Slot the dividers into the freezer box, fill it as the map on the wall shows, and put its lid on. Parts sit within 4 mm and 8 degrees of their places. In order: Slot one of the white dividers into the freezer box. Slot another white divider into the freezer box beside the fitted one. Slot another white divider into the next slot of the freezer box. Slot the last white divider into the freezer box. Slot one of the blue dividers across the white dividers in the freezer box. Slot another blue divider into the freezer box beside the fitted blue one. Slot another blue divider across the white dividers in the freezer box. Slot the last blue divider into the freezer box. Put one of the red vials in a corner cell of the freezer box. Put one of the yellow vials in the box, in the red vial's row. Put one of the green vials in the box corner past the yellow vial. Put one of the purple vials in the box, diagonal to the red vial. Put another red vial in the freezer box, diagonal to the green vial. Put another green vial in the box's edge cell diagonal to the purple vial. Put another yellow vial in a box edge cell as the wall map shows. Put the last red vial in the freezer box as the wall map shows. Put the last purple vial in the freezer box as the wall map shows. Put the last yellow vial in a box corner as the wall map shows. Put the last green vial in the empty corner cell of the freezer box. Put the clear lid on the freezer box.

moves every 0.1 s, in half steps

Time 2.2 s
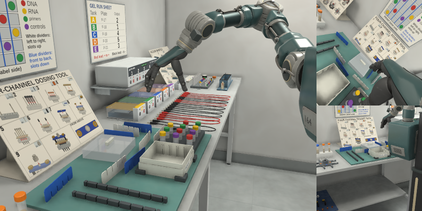C517 R506550466501600500400501506096t515488623i521606624m504606625r487607622l472604602e599493512

R502498497
R502494497
R501480498e500488503
R501464498e500468503
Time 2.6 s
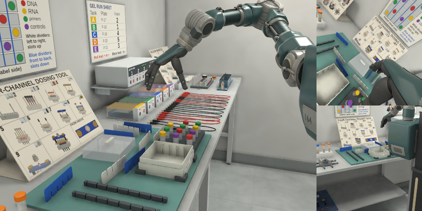C517 R507549466501600500400501505096t515488623i521606624m504606625r487607622l472604602e599492512

R502450497e502456501
R502444497e503456500
R501446498e502460501
R501452498e500460503
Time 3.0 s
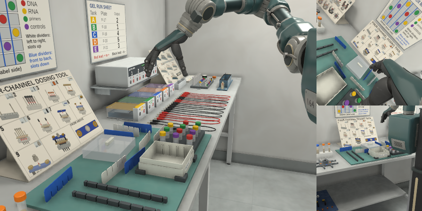C517 R506537466501600500400501506096t515488623i521606624m504606625r487607622l472604602e600482511

R502456497e500460503
R502460497e500462503
R502474497e499472504
hold
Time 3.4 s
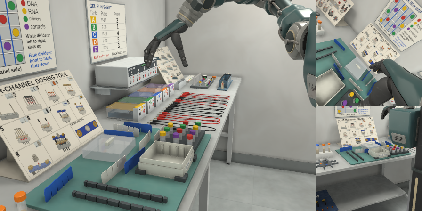C517 R507530466501600500400501505096t515488623i521606624m504606625r487607622l472604602e599474512

hold
hold
hold
hold
Rm500499500
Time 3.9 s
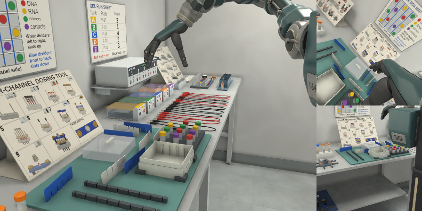C517 R507531466501600500400501505096t515488623i521606624m504606625r487607622l472604602e599473512

Ri498500500m500488501r500494501l500499500
Ri496500500m500457488r500467498l502482507
Ri495500500m502442464r502438474l505451500
Rm502456454r502444453l507437474
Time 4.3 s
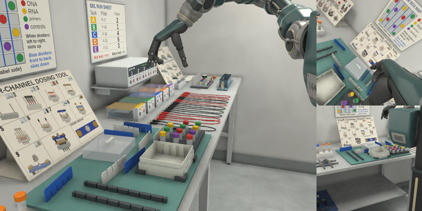C517 R507530466501600500400501506081t515488623i517606624m504564613r487571618l474583609e599473512

Ri498500500m502480465r503469452l505456455
Rl503484459
Rm500498493
Rm500499495l501500496
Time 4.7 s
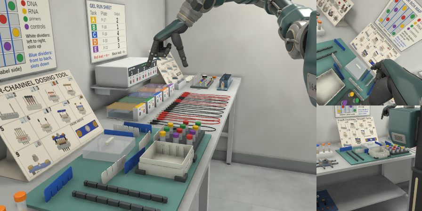C517 R507530466501600500400501506072t515488623i516605624m506544576r490540570l479539562e599473512

R501498498r501500498l500500498
R500500503500502500500l500500498
R502500511499504502500r500500498
R503502522499508502500r500501497e516518509
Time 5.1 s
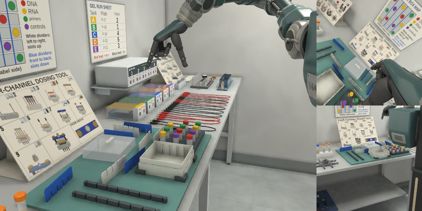C517 R506531468500600500400500507072t515488623i516605624m506543574r490540568l479539560e600474512

R504504532498512503500r500500498e520522510
R505506541498516503500e526526512
R505510548498518503500r500500499e525536513
R504516552498520503500e525542516
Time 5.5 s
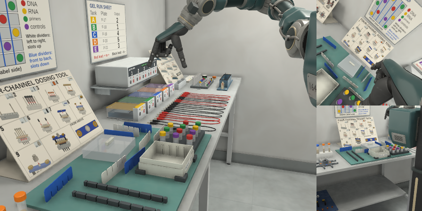C517 R507533478498600498402499519072t515488623i516605624m506543574r490540566l479539560e604479514

R504522552495520504500
R505528551493520502500e523554517
R505534548493520502500e518560516
R502540541494520501500e511562515
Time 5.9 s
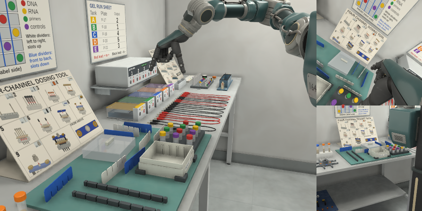C517 R507539488496600493406498533072t515488623i516605624m506543574r490540566l479539560e608490518

R496546532494518501500e501562513
R491550523494516501500e493558510
R486550512496514499500e486560509
R482550501496510499500e476558509
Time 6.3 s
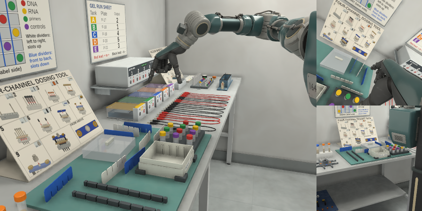C517 R505549493495599489410500543072t515488623i516605624m506543574r490540566l479539560e607503520

R476548492498508499500e469552505
R472544484e463542503
R471542479502502497500
R468534476504500498500
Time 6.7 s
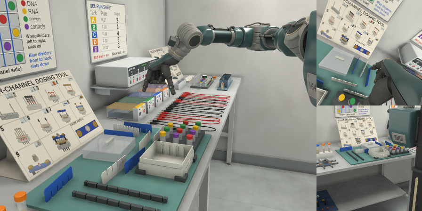C517 R498559490496599489411501545072t515488623i516605624m506543574r490540566l479539560e599514521

R467528474507500500500e451530496
R468520472509500502500e455500497
R470512473510498503500e458490496
R473510475510498500500e461494496
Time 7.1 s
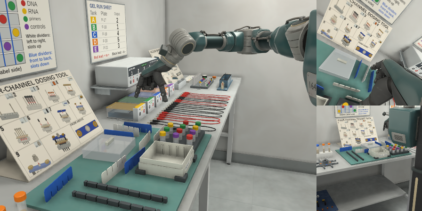C517 R492562485495600494411498545072t515488623i516605624m506543574r490540566l479539560e589517520

R475508479510498500500e462498494
R480502483509498502500e469492495
R485500487509498502500e478494496
R488498489506498502500e481494496
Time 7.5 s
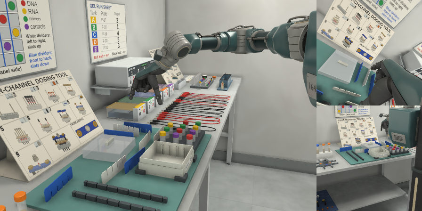C517 R488564482495600501410495543072t515488623i516605624m506543574r490540566l479539560e582516518

R493500492504498501500
R496498495
R501498496502500501500
hold
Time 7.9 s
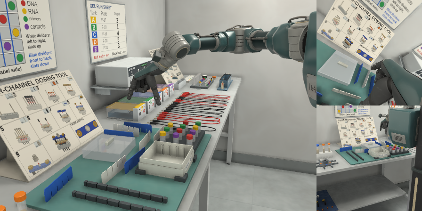C517 R486564482494600503410493542072t515488623i516605624m506543574r490540566l479539560e580516518

hold
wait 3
R504498498
R505496496
hold
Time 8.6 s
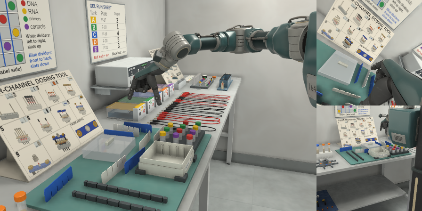C517 R487563481494600503410493542072t515488623i516605624m506543574r490540566l479539560e580516518

hold
hold
R500508497t500505501i500496501
R500518497t500510501i500490501
R502526497t500512501i500489501
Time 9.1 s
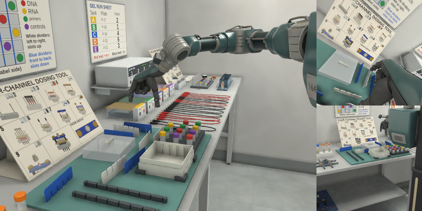C517 R486566481494600503410493542060t515495624i516598625m506543574r490540566l479539560e580516518

R502530497t500513500i500487500
R502536497t500512500i500487500
R502542497t500513500i500487500
R501546498t500514500i500487500
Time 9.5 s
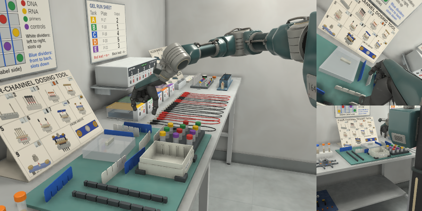C517 R487574481494600503410493542037t515510624i516582625m506543574r490540566l479539560e580518518

R501548498t500512500i500488500
R501548498t500510500i500488500
R502548497t500509500i500489500
R502542497t500509500i500496500
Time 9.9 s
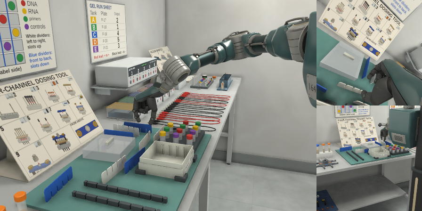C517 R486584481494600503410493542017t515523624i516568625m506543574r490540566l479539560e579521517

R502536497t500503500i499496500
R501530498t500503500
R501526498t500503499i500495499l500500499
R501520498t501512497i502487497m500500498r500500498l500501498
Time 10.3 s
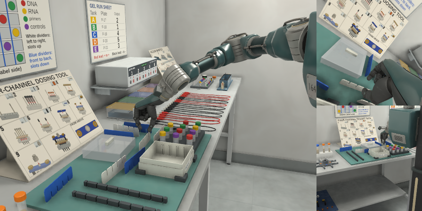C517 R486590481494600503410493542012t515527624i515566625m506543574r490540566l479539560e578523517

R502514497t500502500i500498500m500501500r499500500l501500500
Rt500507499i500494499m500500499r500500499l501500499
Rt499495502i499507502m500500502r500500501l500500501
R501498498i499505501
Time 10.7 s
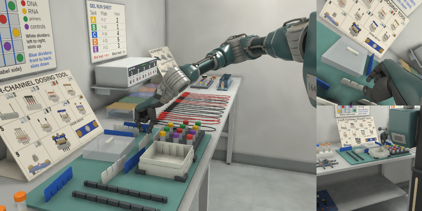C517 R486592481494600503410493542003t515533623i516559624m506543573r490540565l479539559e578524516

Rl500500501
R501500498t500503500i500498500
R501508498t500507500i500495500
R502516497501500498500
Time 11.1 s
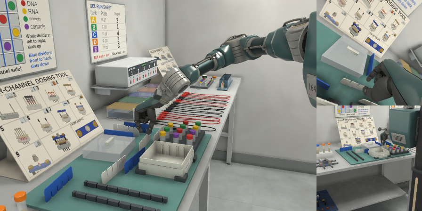C517 R486592481494600503410493542005t515532625i515562625m506543575r490540566l479539560e578524516

R502524497t500506500i500495500
R502524497t500505500i501495500
R501520498t500505500i501495500
R501512498t500505500i501495500
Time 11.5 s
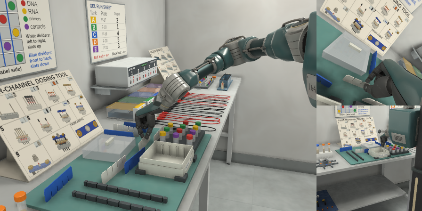C517 R486598481495600503410494542000t515540625i516556626m506543575r490540566l479539560e576526516

R501506498t500504500i500495500
Rt500505498i500496498m500500499
Rt501508496i501492496m500500497r500500498l500500498
Rt501512495i502489495r500500497l501500497
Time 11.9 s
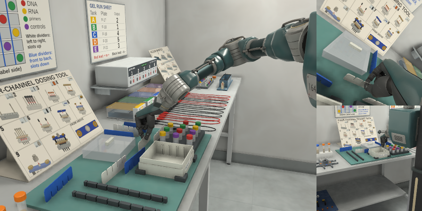C517 R486598481495600503410494542000t515541624i516554625m506543573r490540565l479539559e576526516

Rm500500497
Rm500500497r500500497l501501497
Rm500500497r500500497
Rm500500497l500500498
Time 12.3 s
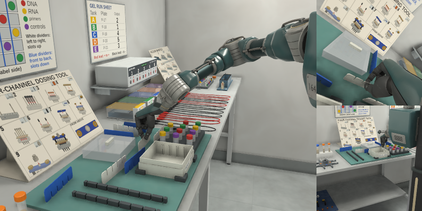C517 R486598481495600503410494542000t515542624i516554625m506543570r490540562l479540555e576526516

R501494498t502510497m500500497r500500497l500500498
R501474498
R502450497m500500497r500501497l500501498e508478506
R503424492502500501500e508472506
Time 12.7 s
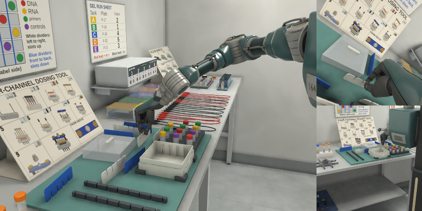C517 R486594481494600503410494542000t515542624i516554625m506544567r490540559l479540553e577524516

R507410480503502500500m500500497l500501498e502472504
R515424449504504498500m500501498r499501499
R526452417506504499500
R531480394506504499500
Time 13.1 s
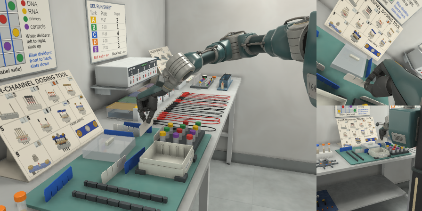C517 R489579472495600506411493544000t515542624i516554625m506545564r490541557l478541552e574521515

R532496389507506500500m500501499r500501499l500501499
R532508395507506498500
R529516407507504498500
R522524432e449522465
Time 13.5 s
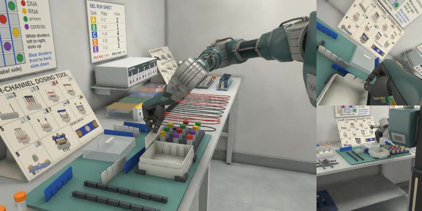C517 R496580449495599511412491547000t515542624i516554625m506546563r490542556l478542551e559527508

R514528458503502500500
R509518482
hold
R502500497
hold
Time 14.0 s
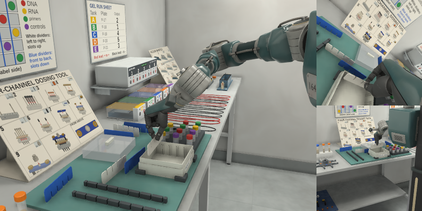C517 R497584446496599512413490548000t515542624i516554625m506546563r490542556l478542551e555530504

hold
R501504498500498500500
R501508498502496501500
R503512500
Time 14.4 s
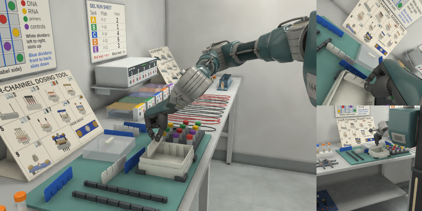C517 R497585446495599513412490546000t515542624i516554625m506546563r490542556l478542551e555530504

R501512498
R501512496
R501514496
R501518496497500500500
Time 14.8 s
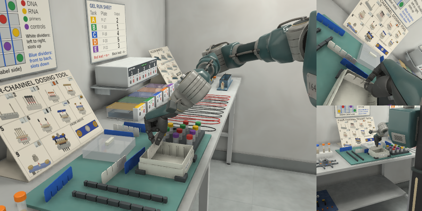C517 R497587446495599513412490546000t515542624i516554625m506546563r490542556l478542551e555531504

R503520500496500502500
R503526502492500504500
R505532504489500505500
R505532504
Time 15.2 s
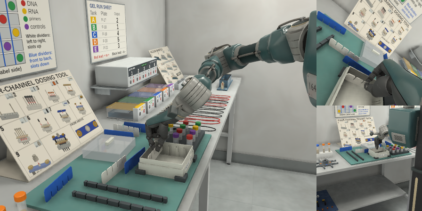C517 R497594446493600506412491547000t515542624i516554625m506546563r490542556l478542551e558533505

R503526500
R501516498
hold
hold
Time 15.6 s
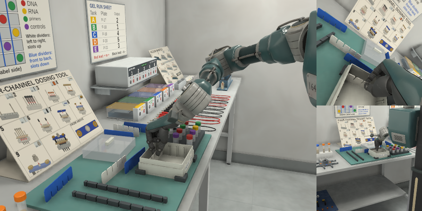C517 R497597446493600506412491547000t515542624i516554625m506546563r490542556l478542551e559535505

hold
R502500497t501508497i501492497r500501500
R501502498t500503499i500497499
Rt500499500i500501500r500499500
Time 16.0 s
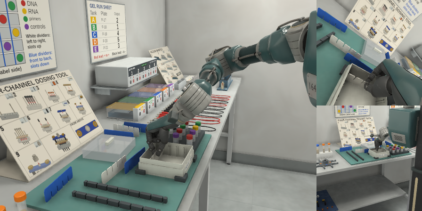C517 R497597447493600506412491547000t515541624i516554625m506546563r490543556l478542551e559535505

R501500498t500499500i500501500r500499500
Rt500498500i500502500
Rt500498500i499502500
Rt500493500i499506500m500500502r500500501l500499501
Ri499505500m500501504r500498503
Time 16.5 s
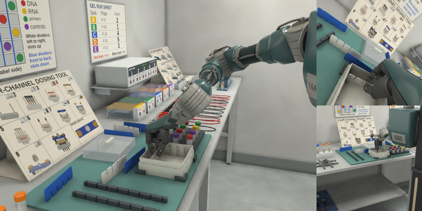C517 R497597447493600506412491547001t515536624i516558625m506546564r490542557l478542551e559535505

Ri500503500m500499505r500499506l501498505
Rm500498507r500499504l501499504
Ri500502500m500497505r500500503l501499506
R501494498t500497500i499505500m500499504r500500502l500499504
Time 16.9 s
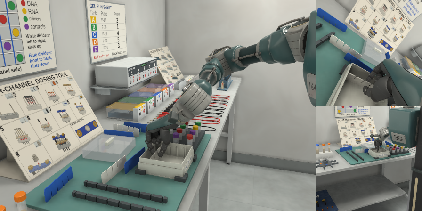C517 R498597446493600506412491547003t515533624i516559625m506543571r490540562l479540557e559535505

R501470498t501495500i499508501m500500502r500500502l500499504e498482503
R495442494500502500500i498509501m500500502r500500502l500500502e492474504
R469426482498506499500t500497500i499504500m500500502r500500502e468474486
R439430465498508499500t500499500i500500499r500500502e443484466
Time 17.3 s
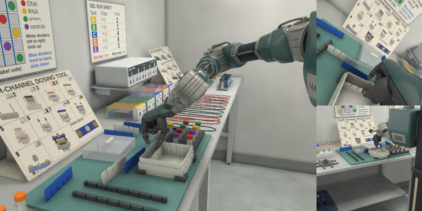C517 R493586445493600506413491549012t515528624i515567625m506543574r490540564l478539559e556531505

R408454450498508499500i501498500r500500502e423494443
R393486444498508499500i500499500e419504431
R396520446497510500500e428516425
R413540453499508502500e443524429
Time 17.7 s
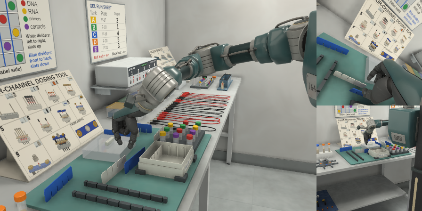C517 R472585433495600505417493555011t515528624i515566625m506543574r490540566l478539560e540532491

R444548469499506502500e467524451
R470540483499504502500
R492524494
hold
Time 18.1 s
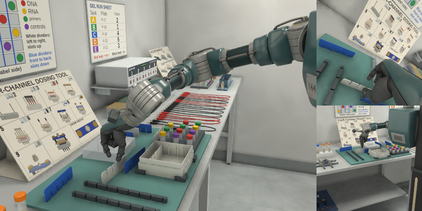C517 R466592430495600504418493557011t515528624i515566625m506543574r490540566l478539560e536535483

hold
R501500498
R501502498t500503500i500498500
R501508498t500505500i500496500
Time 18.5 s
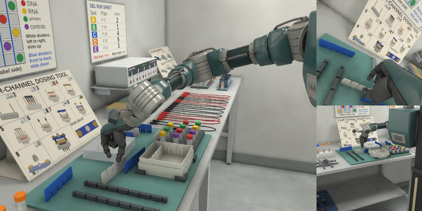C517 R466592430494600504418493557010t515529624i515565625m506543574r490540566l478539560e536536483

R501516498
R502522497t500504500i501496500
R502524497503500500500t500504500i501496500
R502520497t500504500i501496500
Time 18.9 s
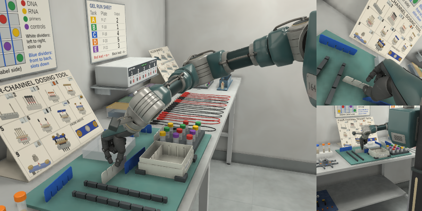C517 R466596430495600505418493557003t515534624i516560625m506543574r490540566l478539560e536538483

R501514498t500504500i500496500
R503506500t500504500i500496500
Rt500504500i500496500
Rt500504500i501495500
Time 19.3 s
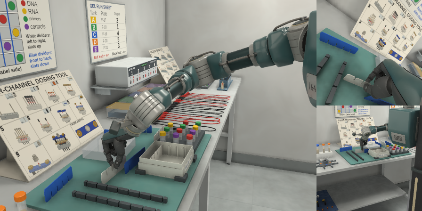C517 R467598430495600505418493557000t515539625i516555626m506543574r490540566l478539560e536539482

Rt500504500i501495500
Rt500502499i500498499
Rt501506497i501494497m500500498r500500498l500500499
Rt501511495i502490495m500500497r500500497l501500497
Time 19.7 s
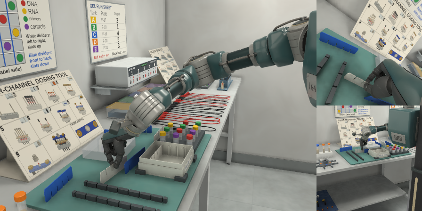C517 R466598430495600505418493557000t516541624i517554625m506544573r490540565l478540559e536539482

Rm500500497
R501494498m500500497r500500497
R501474498m500500497r500500497l501500498
R501448498t501509497m500500497l500500498
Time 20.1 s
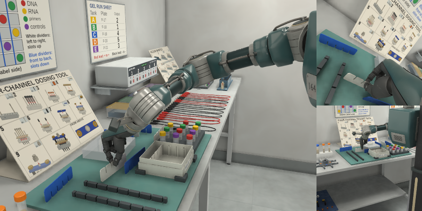C517 R466595430495600505418493557000t516542623i517554625m506544569r490540561l479540556e536538482

R508420499500498500500m500500497r500500497l500500498e497462515
R522406504503496500500m500500497l500500498e501454523
R554424517504494498500m500500497r500501497l500501498e519462539
R588456529505492496500e541478555
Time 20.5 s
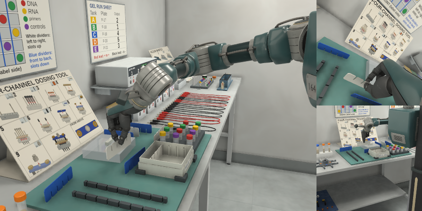C517 R473580433495600507416492554000t516541624i517553625m506544566r491540558l479540553e537530487

R607484536507490498500m500500497l500501498e557490564
R612498537507490498500m500501498r499501498e563494563
R608510535507490498500e563496556
R596516531505492496500
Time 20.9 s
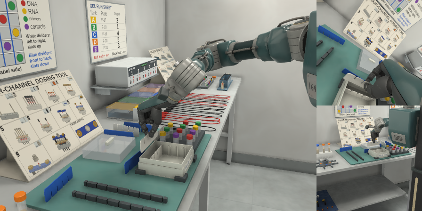C517 R493579440495599510413491548000t516541624i517553625m506544563r490541557l478541552e549528500

R571524522505492496500m500501499r500502499l500501499
R545528513
R521520505
hold
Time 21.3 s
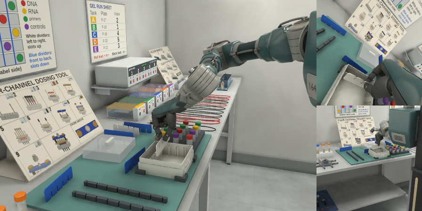C517 R503583444496599512411491545000t516541624i517553625m506545563r490543556l478542551e556530505

R501500498
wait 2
R502506497503500502500
R502512497505502506500
R502516497
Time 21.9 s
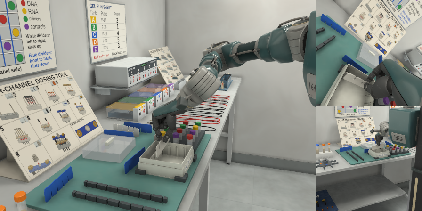C517 R503585444494599514411489545000t516541624i517553625m506545563r490543556l478542551e555531504

R502514497
R501514496502500501500
R500514493
R501516496499500502500t502509497
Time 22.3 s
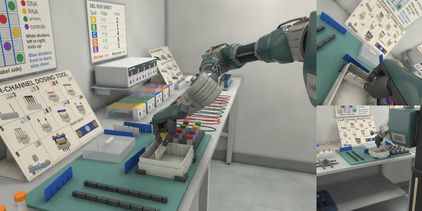C517 R503588444493599515412487545000t516541624i517553625m506545563r490543556l478542551e555533503

R503520500496500502500
R505528504492500504500
R505532504489500505500
R503532502
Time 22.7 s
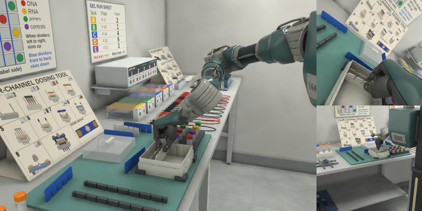C517 R503593444491599510412488546000t516541624i517553625m506545563r490543556l478542551e558535505

R502526501e506504502
R501516498e500500500
hold
hold
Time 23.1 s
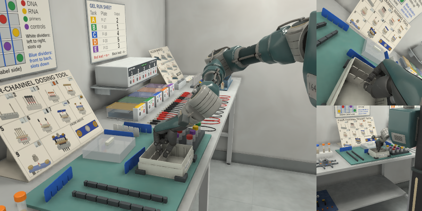C517 R503597444491599509412488546000t516541624i517553625m506545563r490543556l478542551e558535505

hold
R501500498t501505498i500495498
R501502498t499500500i500499500
Rt500499500i500501500
Rt500499500i500502500
